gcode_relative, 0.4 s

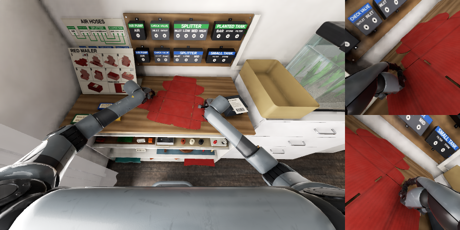R 588 -233 806, 2 0 -100, 98 -19 1, 0, tips 35 77 95, 30 113 119, 6 40 65, -13 38 59. L 683 168 808, 0 0 -100, -96 28 0, 0, tips 35 -77 95, 30 -113 119, 6 -40 64, -13 -38 59. Base. Head 0 55. Camera 120 0 1424, 57 0 -82, 0 -100 0

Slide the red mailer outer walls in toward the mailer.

T1 G91 G1 X-10.9 Y4.3 Z0.0 A0.3 B-0.1 C1.0 S0.0
T1 M100 (index) -0.7 -1.1 0.8
T2 G91 G1 X-17.6 Y2.0 Z-0.2 A0.1 B-0.1 C0.9 S0.0
T2 M100 (index) -0.8 2.3 0.9
